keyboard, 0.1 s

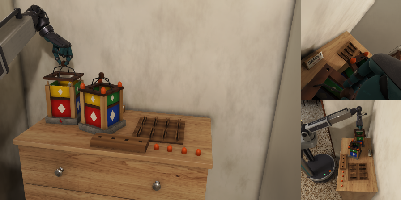R -387 265 1268, 0 100 0, 100 0 -10, 16, tips 15 31 122, 23 62 123, 6 62 123, -8 28 65, -17 31 57. Base. Camera 1492, 1 33 95, 100 -3 0

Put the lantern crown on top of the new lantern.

> f3 x15
